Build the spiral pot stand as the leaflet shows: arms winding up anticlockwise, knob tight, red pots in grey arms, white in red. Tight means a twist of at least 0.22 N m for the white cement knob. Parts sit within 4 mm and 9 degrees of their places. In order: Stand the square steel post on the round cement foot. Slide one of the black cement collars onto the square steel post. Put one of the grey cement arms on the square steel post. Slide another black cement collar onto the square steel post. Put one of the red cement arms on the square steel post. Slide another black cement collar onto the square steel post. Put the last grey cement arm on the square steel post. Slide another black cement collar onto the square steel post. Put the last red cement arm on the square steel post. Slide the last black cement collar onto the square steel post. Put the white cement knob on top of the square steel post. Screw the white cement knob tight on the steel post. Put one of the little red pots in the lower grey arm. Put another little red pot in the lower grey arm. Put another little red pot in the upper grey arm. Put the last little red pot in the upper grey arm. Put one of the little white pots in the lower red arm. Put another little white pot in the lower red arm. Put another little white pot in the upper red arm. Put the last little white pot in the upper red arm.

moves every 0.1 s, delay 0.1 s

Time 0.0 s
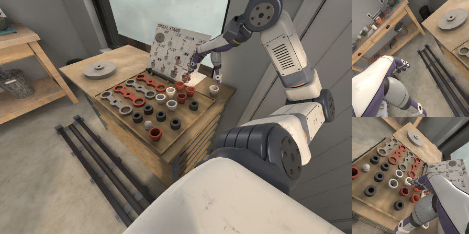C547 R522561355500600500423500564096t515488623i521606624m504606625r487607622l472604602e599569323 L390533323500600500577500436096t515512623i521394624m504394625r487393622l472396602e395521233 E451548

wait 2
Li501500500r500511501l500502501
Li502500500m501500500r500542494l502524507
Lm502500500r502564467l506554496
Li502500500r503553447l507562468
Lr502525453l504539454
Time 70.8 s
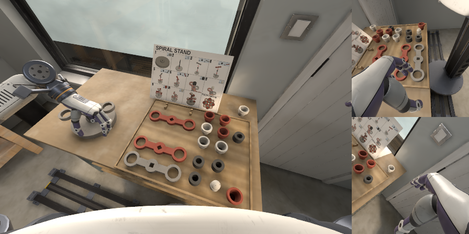C552 R611560294500600500498500600096t515488623i521606624m504606625r487607622l472604602e637568215 L430603307498589454400496496068t515495624i524412626m506412625r490460566l479461560e368572264 E500552

L561512484499522500500e532524543
L561512484499522500500e536523543
L562512484499521499500e542521544
L562512484498521499500e548522543
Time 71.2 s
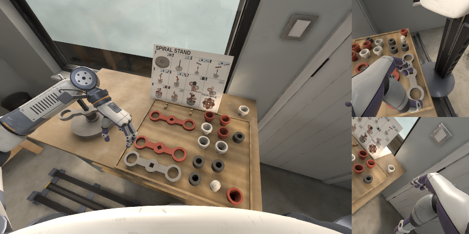C552 R611560294500600500498500600096t515488623i521606624m504606625r487607622l472604602e637568215 L450607303486588454402495521068t515495624i524412626m506412625r490460566l479461560e377579277 E500552

L562512483498521499500e555522541
L561512484499521499500
L561512483499521499500
L560511483499521500500e565511531
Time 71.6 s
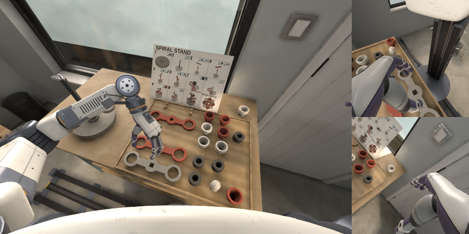C552 R611560294501600500498500600096t515488623i521606624m504606625r487607622l472604602e637568215 L473611297475587458412497547068t515495624i524412626m506412625r490460566l479461560e397587293 E500552

L561511483499522500500e567499531
L561512483499522499500e569493528
L560513483499521499500e569487524
L557516481499519499500e568492515
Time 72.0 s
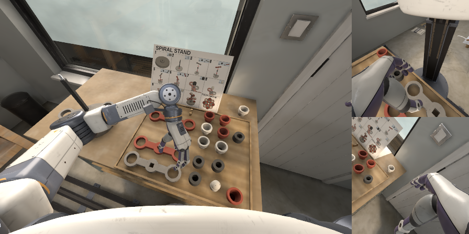C552 R611560294501600500498500600096t515488623i521606624m504606625r487607622l472604602e637568215 L495616291463586465429498570068t515495624i524412626m506412625r490460566l479461560e422589305 E500552

L551518480500516499500
L538522479500509499500
L525522481500504499500
L512516488
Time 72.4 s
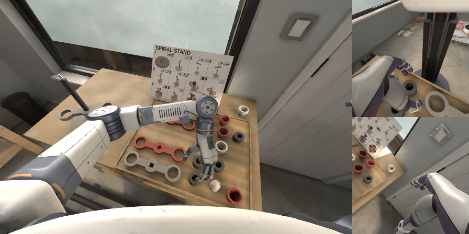C552 R611560294500600500498500600096t515488623i521606624m504606625r487607622l472604602e636568215 L515622284457586473446499584068t515495624i524412626m506412625r490460566l479461560e445588309 E500552

hold
hold
hold
hold
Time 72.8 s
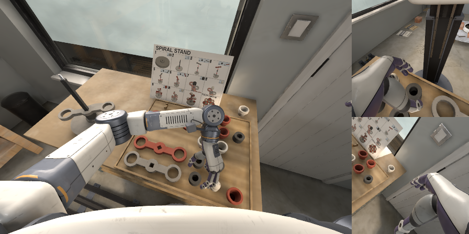C552 R611560294500600500498500600096t515488623i521606624m504606625r487607622l472604602e637568215 L518626281458587473446500584068t515495624i524412626m506412625r490460566l479461560e448590307 E500552

L500509500t500496500i500501500m500501500
L500519500t501491500i499503500m500503500r500500499l500500499
L500527499t500497500i500501500m500501500r500499500l500501500
L501527499t500501500i500501500r500500501
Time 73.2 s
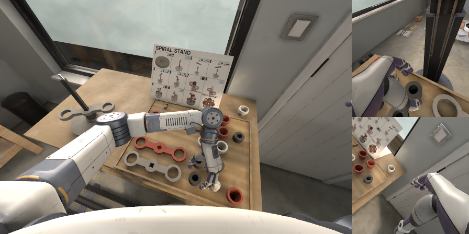C552 R611560294500600500498500600096t515488623i521606624m504606625r487607622l472604602e637568215 L518631281458587473446500584061t515489624i524413626m506414625r490460566l478461559e448592307 E500552

L501523499t500504500r500500501
L501518500
L500510500
hold
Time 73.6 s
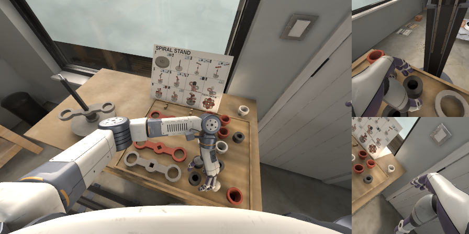C552 R611560294500600500498500600096t515488623i521606624m504606625r487607622l472604602e637568215 L518639281458586473446500584064t515492624i524413626m506414625r490460566l478461560e449595304 E500552

hold
L500500500
hold
Lt500494500i500504500m500505500
hold
Lt500494500i500504500m500505500
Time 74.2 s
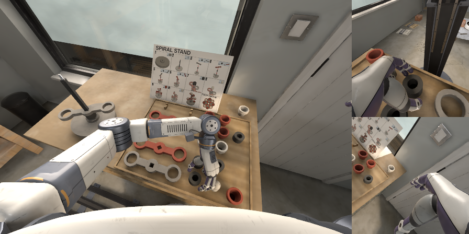C552 R611560294500600500498500600096t515488623i521606624m504606625r487607622l472604602e637568215 L518639281458587473446500584060t515490624i524415626m506416625r490460566l478461560e449596304 E500552

Lt500495500i500505500m500505500
Li500505500m500505500
Lt500496500i500505500m500505500
Lt500497500i500505500m500505500
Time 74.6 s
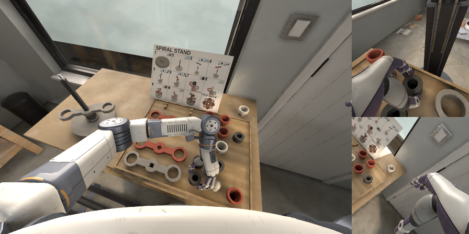C552 R611560294500600500498500600096t515488623i521606624m504606625r487607622l472604602e637568215 L518639281458587473446500584048t515485624i524421626m506422625r490460566l478461560e449596304 E500552

Lt500501500i500505500m500505500
Li500505500m501500500
Li500506500m500499500
Lt500499500i500501500m500501500
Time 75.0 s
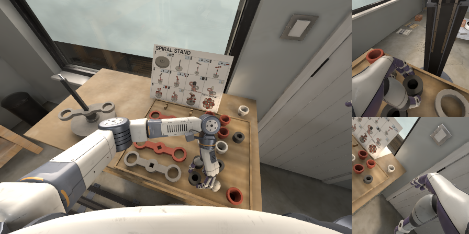C552 R611560294500600500498500600096t515488623i521606624m504606625r487607622l472604602e637568215 L518639281458587473446500584045t515486624i524426626m507425625r490460566l478461560e449596304 E500552

Lt501485498i499506498m499508498r500500498l501499499
Lt502471494i498512497m500514496r500500497l501500497
Lt503463489i498517495m500517494
L499492501500499500500r500500497l501500497
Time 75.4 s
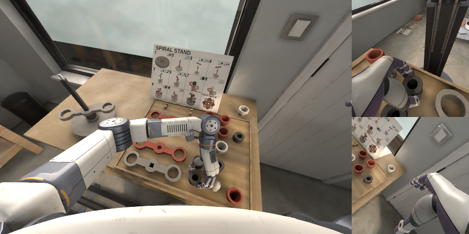C552 R611560294500600500498500600096t515488623i521606624m504606625r487607622l472604602e637568215 L518639281458587473446500584041t515483624i524427625m506427625r490460564l479461558e449596304 E500552

L497478502t503464489i498519495m499518494r500500497l501499497e494490507
L488468509500494500500t503465489e481486510
L473467518500488500500t502472493i498515497m499514496r500500497l500500498e461486509
L460470527500482500500r500500497l500500498e443488504
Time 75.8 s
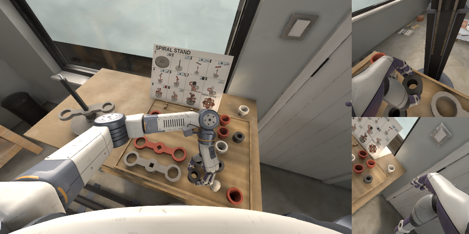C552 R611560294500600500498500600096t515488623i521606624m504606625r487607622l472604602e636568215 L516631283459587472442499582040t515482624i524428625m506427625r490460561l479460555e446593306 E500552

L454472530500479500500t503468491i498517496m500516495l500500498e437487500
L453474531499479500500t503465489i498519495m500518494r500499497l500499498e438487495
L454474530499479500500e440486491
L454475530499479501500l500499499e443484488
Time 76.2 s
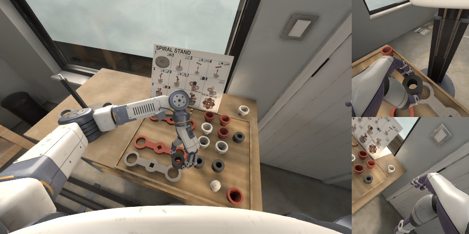C552 R611560294500600500498500600096t515488623i521606624m504606625r487607622l472604602e637568215 L499621294468587462423500564040t515482624i524428625m506427625r491460558l479460552e424588306 E500552

L454474530500479501500r499499499l500499499
L453474530500479501500
L453474531500479500500
L453474531500479500500r500498499
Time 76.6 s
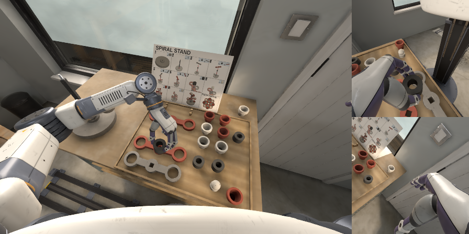C552 R611560294500600500498500600096t515488623i521606624m504606625r487607622l472604602e637568215 L482611304480587454408500540040t515482624i524428625m506427625r490459557l478459551e403582300 E500552

L454474530499479500500
L454474530499479501500
L453474530500479501500
L453474530500480500500e471479479
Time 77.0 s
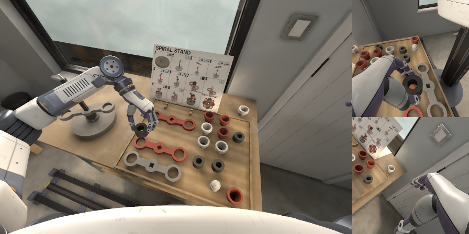C552 R611560294500600500498500600096t515488623i521606624m504606625r487607622l472604602e637568215 L464601315493586450401500513040t515482624i524428625m506427625r490457556l478459551e388576292 E500552

L453474529500479500500
L453474529500479500500
L453475529500479501500
L453474529500479501500
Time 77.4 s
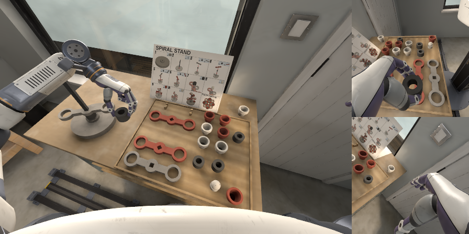C552 R611560294500600500498500600096t515488623i521606624m504606625r487607622l472604602e637568215 L445590328509586451402500482040t515482624i524428625m506427625r490457556l478459551e376567282 E500552

L454475529500480500500
L453474529500479500500
L454474529500479500500
L454474529500479501500e494484495
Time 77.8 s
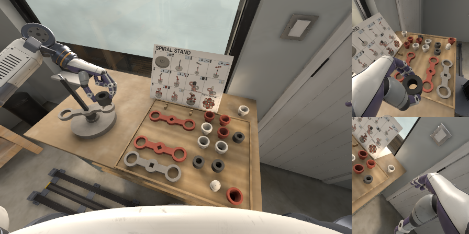C552 R611560294500600500498500600096t515488623i521606624m504606625r487607622l472604602e637568215 L430582337521586454409500459040t515482624i524428625m506427625r490457556l478459551e373563278 E500552

L454474529500479501500e496485497
L454474528500479501500e497484498
L454474528500479500500
L457476526500481500500
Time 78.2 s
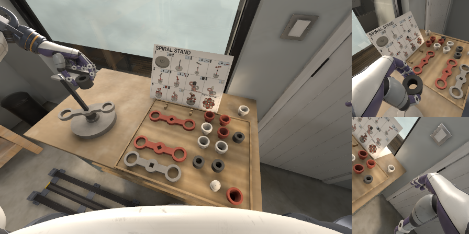C552 R611560294500600500498500600096t515488623i521606624m504606625r487607622l472604602e637568215 L412572348532586461424499435040t515482624i524428625m506427625r490457556l478459551e371558277 E500552

L462479523500483500500
L473485517500488501500
L485491510500493501500
L495496504
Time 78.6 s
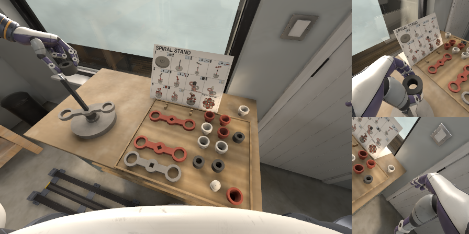C552 R611560294500600500498500600096t515488623i521606624m504606625r487607622l472604602e637568215 L399564356540586468439499421040t515482624i524428625m506427625r490457556l478459551e372553279 E500552

hold
hold
hold
L488501498
L477502495501500501500
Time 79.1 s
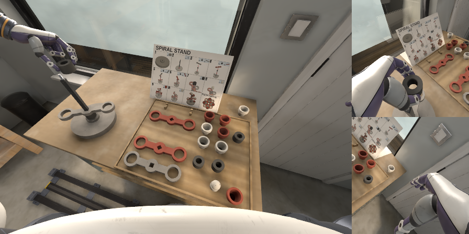C552 R611560294500600500498500600096t515488623i521606624m504606625r487607622l472604602e637568215 L398564357539586468439499421040t515482624i524428625m506427625r490457556l478459551e372553279 E500552

L470505494
L475510494
L485515497
L494519499
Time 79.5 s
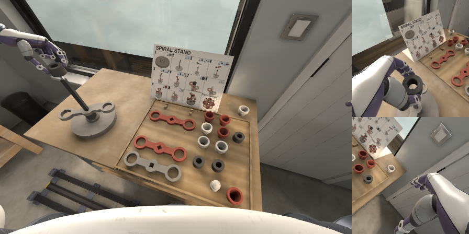C552 R611560294500600500498500600096t515488623i521606624m504606625r487607622l472604602e637568215 L389567354539587469439499421040t515482624i524428625m506427625r490457556l478459551e371553278 E500552

L499517500500500501500
L500515500
L500516500
L500522500e497505494
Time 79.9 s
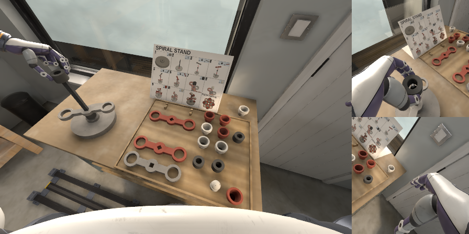C552 R611560294500600500498500600096t515488623i521606624m504606625r487607622l472604602e637568215 L388573354538587469439499421040t515482624i524428625m507427625r490457556l478459551e370555276 E500552

L500531500
L500537500
L500541500
L500541500
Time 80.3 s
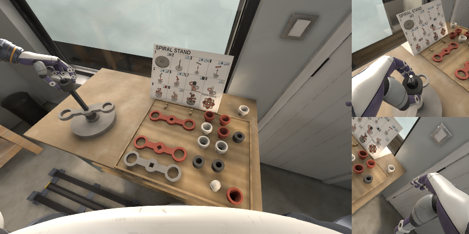C552 R611559294500600500498500600096t515488623i521606624m504606625r487607622l472604602e637568215 L388585354538587469439499421040t515482624i524428625m507427625r490457556l478459551e370558274 E500552

L500541500
L500541500
L500541500
L500540500
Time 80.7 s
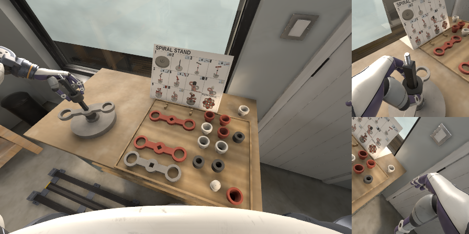C552 R611559294500600500498500600096t515488623i521606624m504606625r487607622l472604602e637568215 L388601354538587469439499421040t515482624i524428625m507427625r490457556l478459551e370564273 E500552

L500536500
L500529500e503509501
L500522500e502505501
L500515499e501503501
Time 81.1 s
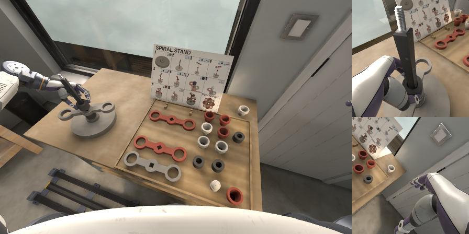C552 R611560294500600500498500600096t515488623i521606624m504606625r487607622l472604602e637568215 L388614354538587469439499421040t515482624i524428625m507427625r490457556l478459551e371569273 E500552

L500508499e500502500
L500503500
hold
hold
Lt502473493i499514497m499513496
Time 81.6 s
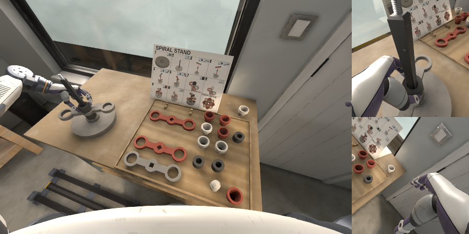C552 R611560294500600500498500600096t515488623i521606624m504606625r487607622l472604602e637568215 L388616354538587469439499421041t515483624i524428625m506427625r490457556l478459551e371570273 E500552

Lt501490499i500505499m500505499
Lt500501500i500499500m500499500
Lt500503500i499497500m500497500
Lt500504500i499495500m500495500
Lt500515500i499483500m500483500r500502504l500500503
Lt500513500i500485500m500486500r500501504l500501503
Lt500508500i500490500m500491500r500502507l501502506
